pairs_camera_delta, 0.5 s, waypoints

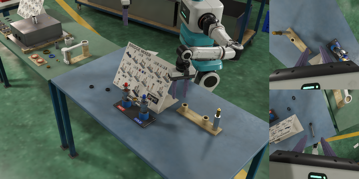R -63 -458 1958, 0 80 61, -15 -60 79, 62. L 234 31 1541, 0 80 60, -98 13 -18, 48. Base. Camera 1168, 0 -79 -61

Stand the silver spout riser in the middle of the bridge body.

R: position x=-1 y=+0 z=+1 rotation rx=+0.1 ry=+0.1 rz=-0.2 | L: position x=+133 y=+26 z=-22 rotation rx=+0.5 ry=-30.1 rz=-23.3 grip=+4 | base forward=+0 left=+0 turn_left=+0.0
